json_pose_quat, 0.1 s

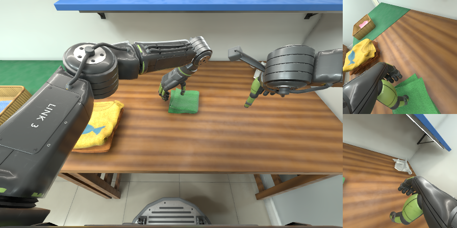R 436 -265 152, 13 -1 -99, 76 -64 10, 60, tips 15 9 124, 21 84 125, 4 84 125, -12 85 122, -27 87 109. L 557 -16 52, 8 -18 -98, -10 -98 17, 48, tips 15 -15 124, 21 -78 125, 4 -78 125, -13 -79 122, -27 -81 110. Base. Head 0 52. Camera 98 -2 488, 62 0 -78, 0 -100 0
{"right": {"position": [0.436, -0.265, 0.152], "rotation": [0.032, 0.903, 0.425, 0.055], "gripper": 0.060, "thumb": [0.015, 0.009, 0.124], "index": [0.021, 0.084, 0.125], "middle": [0.004, 0.084, 0.125], "ring": [-0.012, 0.085, 0.122], "little": [-0.027, 0.087, 0.109]}, "left": {"position": [0.557, -0.016, 0.052], "rotation": [0.086, 0.994, -0.044, 0.043], "gripper": 0.048, "thumb": [0.015, -0.015, 0.124], "index": [0.021, -0.078, 0.125], "middle": [0.004, -0.078, 0.125], "ring": [-0.013, -0.079, 0.122], "little": [-0.027, -0.081, 0.110]}, "base": [0.000, 0.000, 0.000], "head": [-0.001, 0.899]}

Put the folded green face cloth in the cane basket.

{"right": {"gripper": 0.061, "thumb": [0.015, 0.008, 0.124], "ring": [-0.013, 0.085, 0.121]}, "left": {"position": [0.558, -0.016, 0.044], "middle": [0.004, -0.078, 0.124], "little": [-0.027, -0.080, 0.110]}, "head": [0.001, 0.899]}
